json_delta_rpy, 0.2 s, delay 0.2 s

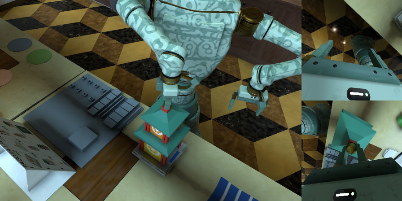R 519 -34 350, 0 1 -100, 97 23 0, 27. L 348 296 218, -1 -1 -100, 0 -100 1, 110. Base. Camera 1108 12 1009, -66 -12 -74, -23 97 5

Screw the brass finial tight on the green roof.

{"right": {"position": {"x": -0.1, "y": 0.8, "z": -0.1}, "grip": 0.38}}
